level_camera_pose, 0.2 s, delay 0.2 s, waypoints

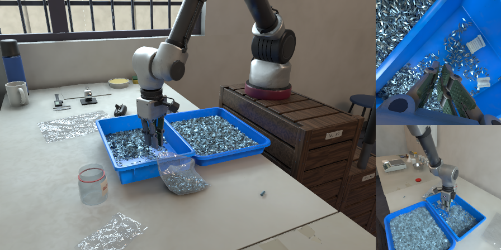R -100 428 827, 0 100 3, -59 3 -81, 9. Camera 477, 1 41 91, 100 -2 0
R475607457500600503441503419009

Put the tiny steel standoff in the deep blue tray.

R475613457499600504442503419008
